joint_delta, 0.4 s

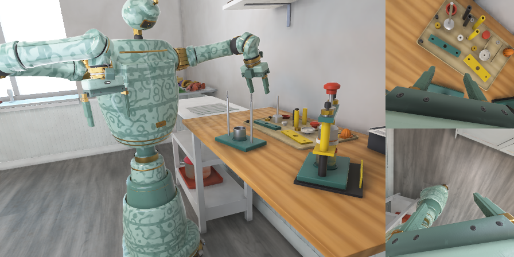R joints 135 81 -119 134 -116 113 -165, 326 -335 1080, 1 1 -100, 0 -100 -1, 110. L joints 109 47 -99 103 130 -127 1, 489 296 1077, 6 32 -95, 99 -14 1, 69. Torso joints 353. Base. Camera 1019 -690 1241, -67 69 -28, 73 68 -7

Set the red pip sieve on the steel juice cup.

R500499500500499500500500 L407626562453412580327500 B500500500
